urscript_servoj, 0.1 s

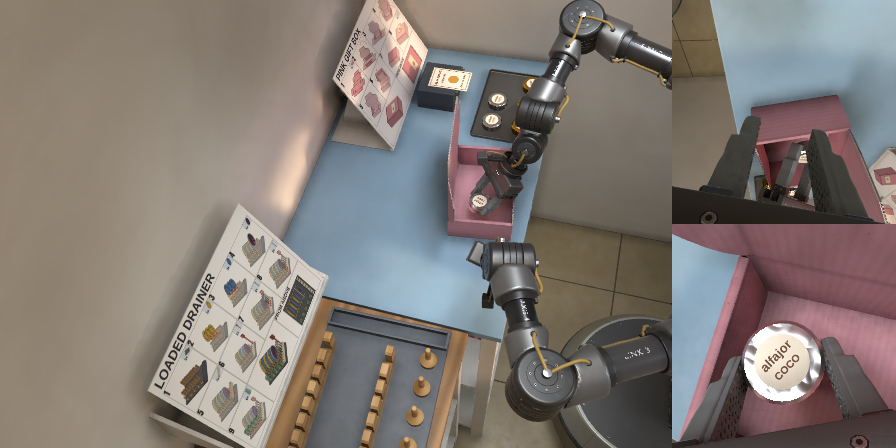R joints 97 27 -113 110 -46 -25 -47, 575 -101 924, 45 30 -84, 56 -83 0, 55. L joints 97 39 -91 115 -60 4 66, 515 123 1018, 14 -48 -86, 96 -15 24, 36. Torso joints 737. Base. Camera 440 916 2382, 27 -49 -83, -94 -30 -13
servoj([1.6898, 0.4698, -1.9701, 1.9263, -0.7992, -0.4330, -0.8255]) # right
rq_move(128) # right
servoj([1.6928, 0.6866, -1.5961, 2.0054, -1.0495, 0.0745, 1.1496]) # left
rq_move(172) # left
set_torso([0.737])
set_base([0.000, 0.000, 0.0000])

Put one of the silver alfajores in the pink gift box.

servoj([1.6324, 0.4494, -2.0119, 1.8438, -0.7136, -0.4435, -0.9041]) # right
rq_move(139) # right
servoj([1.6921, 0.6875, -1.5965, 2.0061, -1.0495, 0.0747, 1.1493]) # left
set_base([0.000, 0.000, 0.0002])
